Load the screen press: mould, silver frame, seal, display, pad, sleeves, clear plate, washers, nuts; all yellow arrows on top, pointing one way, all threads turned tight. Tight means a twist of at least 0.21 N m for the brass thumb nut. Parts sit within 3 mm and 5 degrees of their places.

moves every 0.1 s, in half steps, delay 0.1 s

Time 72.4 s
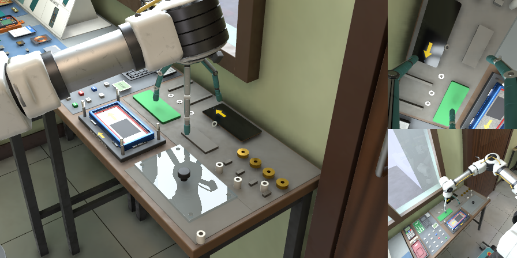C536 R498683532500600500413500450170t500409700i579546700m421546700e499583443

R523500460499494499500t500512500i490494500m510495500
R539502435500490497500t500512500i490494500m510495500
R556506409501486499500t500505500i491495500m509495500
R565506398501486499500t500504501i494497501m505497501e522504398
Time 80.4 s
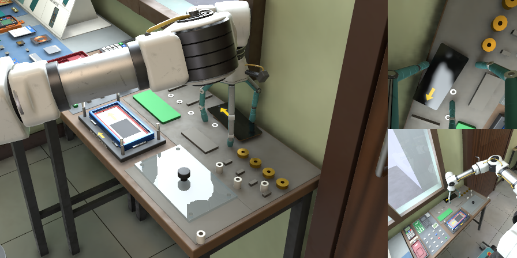C536 R524689521502600501412502452115t500436700i554531699m444532699e503589435

Rt500512500i489494500m511494500
Rt500512500i491494500m511494500
Rt500498500i496497500m505497500
Ri496496500m500499500
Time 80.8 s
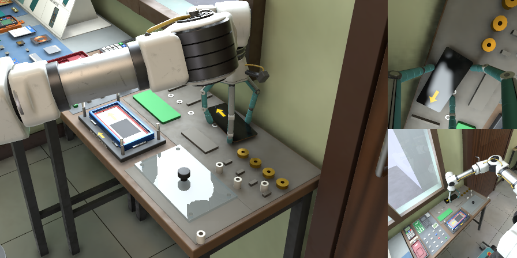C536 R524689521502600501412502452092t500447700i545527699m455527699e503589435

Rm499500500
Rt500502500i499498500m502498500
Rt500507500i495497500m507496500
hold
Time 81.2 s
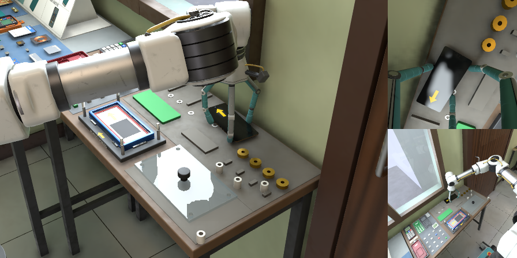C536 R524689521502600501412502452091t500444700i542525699m456526699e503589435

Rt500506500i494496500m506496500
Rt500506500
Rm504495500
hold
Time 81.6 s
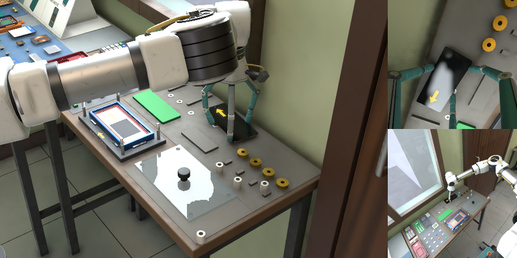C536 R524689521502600501412502452087t500445700i540524700m459525699e503589435

hold
R497494500i497495499
R490488496500498500500
R472476480500496500500
R446466463500492500500e504472453
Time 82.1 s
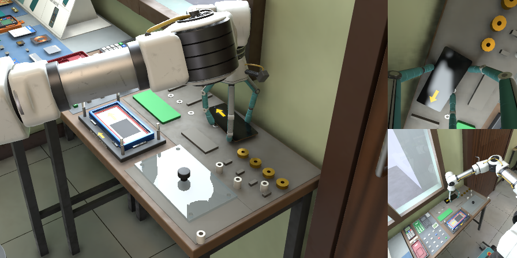C536 R523688521501600501413501451086t500445700i540524699m460525700e503588434

R423468444500488500500e504464439
R409478432500484500500e504468431
R416496437500484500500e504482439
R431512451500486500500i498495500m502496499e504496456
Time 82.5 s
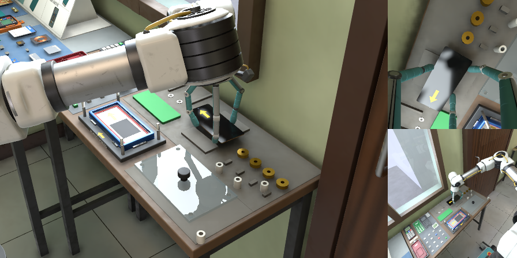C536 R511685511502600501417502445086t500445700i540524699m460524700e503583423

R453520468500490500500
R473524482
R486520492
R494514497t500505500i498496500m501497500
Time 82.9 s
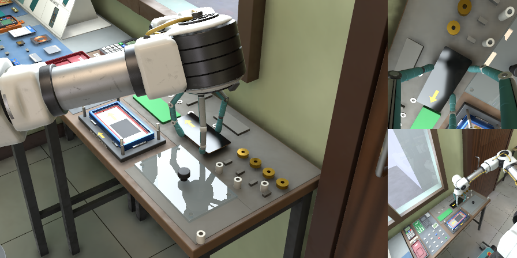C536 R505688507502600501419502441087t500445700i541524699m459525699e504583420

Rt500502500i499499500m500499500
Rt500499500i501500500m499500500
Rt500499500i501501500m499501500
Rt500498500i502501500m498501500
Rt500498500i503502500m498501500
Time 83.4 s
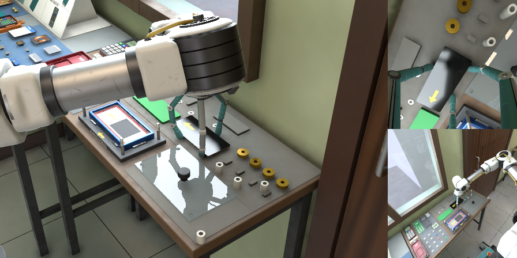C536 R505689507502600501419502441091t500442700i542524699m458526699e504584420

Rt500494500i508504500m493504500
Rt500495500i512507500m491504500
Rt500498500i512506500m491504500
Rt500502500i510505500m493503500
Rt500503500
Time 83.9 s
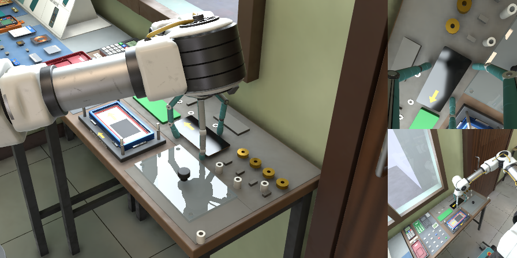C536 R505689507502600501419502441109t500438700i554531699m449530699e504584420

Rm497501501
Ri501500500
Ri499500500
Ri496498500m499500500
Ri495498500
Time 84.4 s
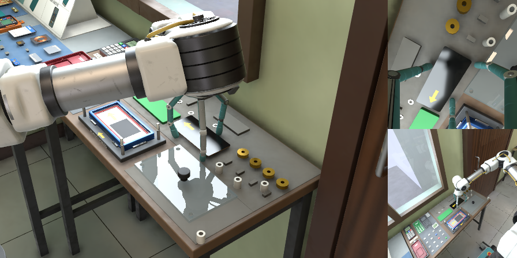C536 R505689507501600501419502441111t500440700i556532699m447531700e504584420

Ri496498500m500499500
hold
R497490503
R499480501499498499500m501499500
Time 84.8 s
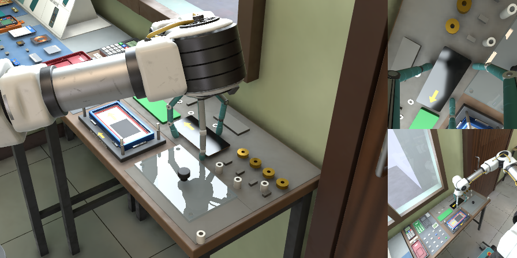C536 R505689507501600501419502441107t500440700i551530699m447530700e504584420

R501462501499490499500
R504448499499478499500
R513452499499460501500m501500500
R520468494497442503500t500502500i497498500m503499500e500498492
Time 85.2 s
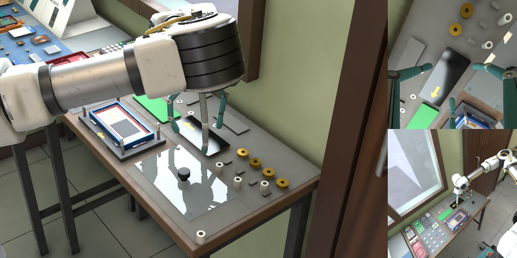C536 R506683506502600501426502433106t500440700i551530699m448530700e504582418

R524492496497434503500t500504500i495497500m504498500e501506499
R523510494497434500500t500504500m504498500
R517518497497448500500t500500499i499499500m501500500
R510518499500464500500t500505500i494496500m507496500
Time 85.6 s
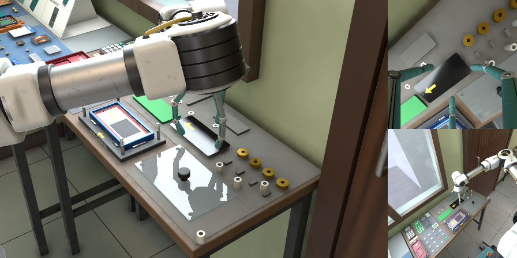C536 R510683506501600500453500412098t500444700i547527699m452528700e504583418

R504512499500482500500t500502500i499500500m502499500
R500504500t500504500i496498500m504497500
Rt500499500i503502500m498501500
Ri502501500
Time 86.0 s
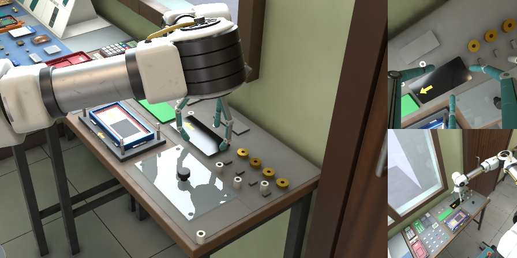C536 R511685506500600500460500408094t500446700i546527699m454526700e504584418

Rt500499500
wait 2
R499504501
R499512501
R499518501500498500500
R499520501
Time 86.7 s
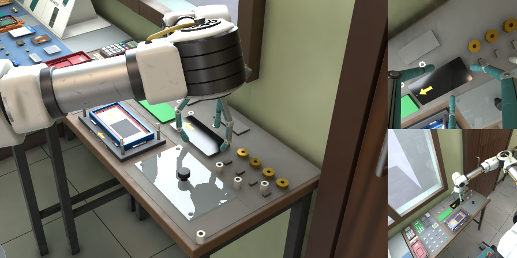C536 R511686506500600500460500408094t500446699i546527699m454527700e504585419

R499518501
R499514501
R499508501
hold
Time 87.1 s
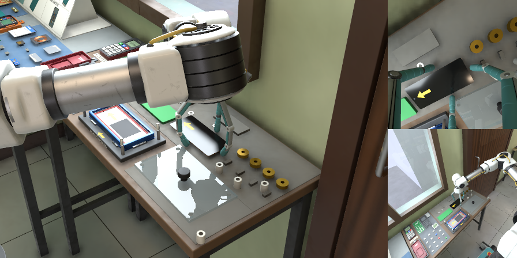C536 R511689506500600500461500408094t500446699i546527699m454527700e505587419

hold
R496500501t500503500i497498500m502499500
Rt500505500i496497500m504498500
Rt500505500i496497500
Rt500505500i496497500m504497500
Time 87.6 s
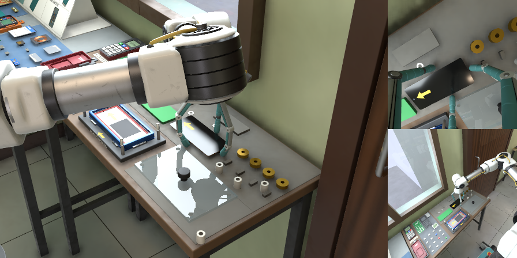C536 R511689506500600500461500408088t500450699i543525699m455527699e505587419

Rt500505500i495498500m504497500
Rt500505500
Rt500505500i496498500m504497500
Rt500505500i496497500m504497500
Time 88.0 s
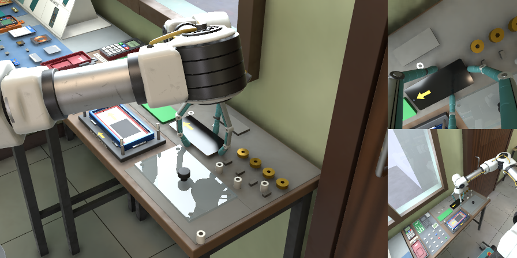C536 R511689506500600500461500408081t500455700i539523699m457525699e505587419

Rt500501500i496497500
Rt500502500i497498500
Rt500505499i494496499m507496499
hold
Rt500506499
hold
Rm506496500
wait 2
R497492500
R494482500
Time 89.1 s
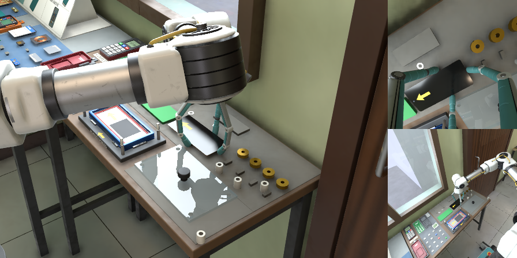C536 R511689506500600500461500408077t500457699i537522699m458525699e505587419

R484458501499500499500e496478501
R467434504496500499500e492462506
R439414510493502499500e487448513
R411406513490502496500i495498500m506494500
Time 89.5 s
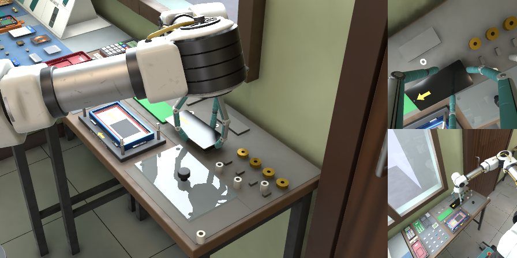C536 R507681506501600498460499408077t500458699i537522699m458525699e504582420

R388412516487502496500e477438540
R374426516487502496500e473438552
R367448517486502497500
R367468517486502497500
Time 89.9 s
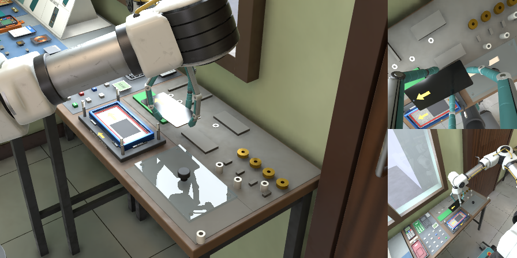C536 R489669508503600492459494409077t500457699i537522699m457524700e500572427

R370492517486502497500
R377512516487502496500e473486581
R394536513489502497500e478500576
R417552510e483512565
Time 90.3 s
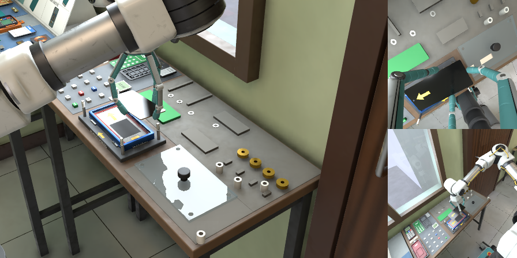C536 R469669511505599484458488410077t500457699i537522699m457524700e495568440

R446550506e492520545
R472538503497500500500i496496499m507496499e499522527
R487520501
hold
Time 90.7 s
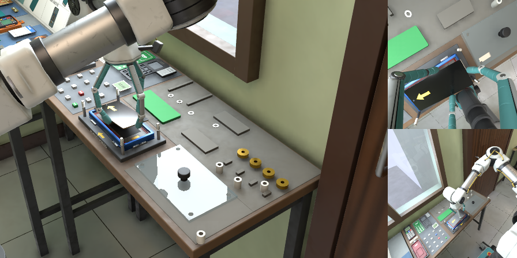C536 R463676511506598482458486410077t500457699i537522699m458525700e494571447

hold
hold
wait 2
R499504499
R499508499503500500500
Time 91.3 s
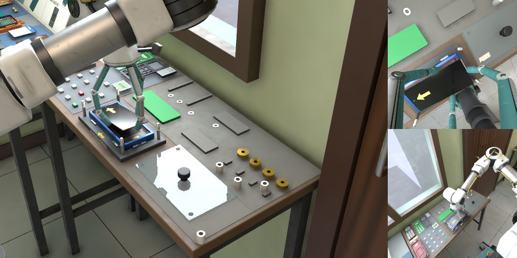C536 R463677511506598482458486410077t500457699i537522699m458525699e494571447

R499514499
R500514500
R497512500501500501500i496498500m506494499
R499506501
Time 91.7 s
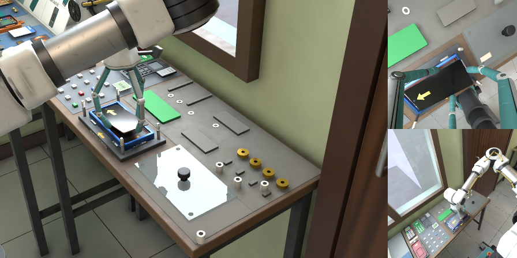C536 R463679511505598483458487410077t500457699i537522699m458525699e495573446

R499502501
R500500503
R500498506500502500500
R500498506
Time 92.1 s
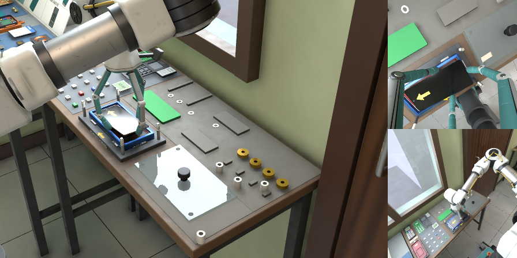C536 R463680511505599484458487410077t500457699i537522699m458524699e495573446

R499498504501500496500
R494500503504500493500
hold
R493500504
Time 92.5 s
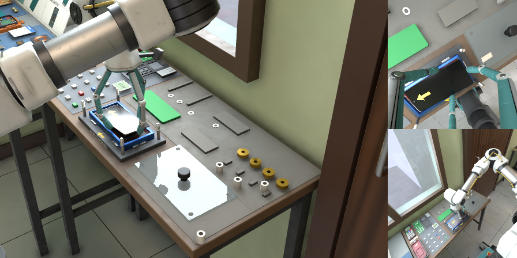C536 R463680512507599485457489410077t500457699i537522699m458525699e495573447

hold
R494500506501500499500t500504500i496498500m504496500
Rt500501500i499499500m501499500
Rt500499500i501500500m499500500
